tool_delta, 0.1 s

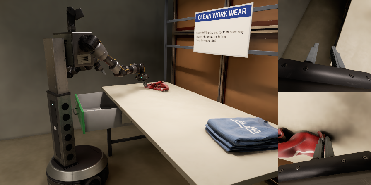R 61 491 2236, 29 95 15, -87 19 46, 5. L -384 381 2390, 47 76 44, 50 19 -85, 34. Base. Camera 1340, 0 24 97, 100 1 0

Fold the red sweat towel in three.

R498495475499497500495 L500500500 B500500500
